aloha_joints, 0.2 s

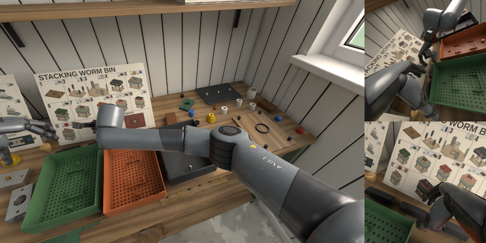R joints 73 1 -74 69 39 -57 83, 563 295 50, -10 33 -94, 97 26 -1, 48, tips 16 14 124, 26 79 125, 6 79 124, -13 40 66. L joints -9 60 34 118 90 -91 -24, 440 438 156, -1 -1 -100, -77 64 0, 96, tips 17 13 122, 29 -106 123, 6 -107 125, -18 -107 121. Torso joints 622. Base. Head -4 44. Camera 132 -6 532, 72 -5 -69, -7 -100 0
[-0.149, 1.053, 0.592, 2.067, 1.578, -1.580, -0.426, 1.00, 0.017, 0.013, 0.122, 0.029, -0.106, 0.123, 0.006, -0.107, 0.125, -0.018, -0.107, 0.121, 1.277, 0.011, -1.287, 1.202, 0.676, -0.991, 1.446, 0.50, 0.016, 0.014, 0.124, 0.026, 0.079, 0.125, 0.006, 0.079, 0.124, -0.013, 0.040, 0.066, 0.622, 0.000, 0.000, 0.000, -0.068, 0.762]

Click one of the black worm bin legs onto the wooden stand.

[-0.149, 1.053, 0.593, 2.068, 1.579, -1.581, -0.425, 1.00, 0.017, 0.013, 0.122, 0.029, -0.106, 0.123, 0.006, -0.107, 0.125, -0.018, -0.107, 0.121, 1.262, -0.004, -1.336, 1.163, 0.659, -0.939, 1.472, 0.51, 0.016, 0.014, 0.124, 0.026, 0.079, 0.125, 0.006, 0.079, 0.124, -0.013, 0.040, 0.066, 0.622, 0.000, 0.000, 0.000, -0.068, 0.762]
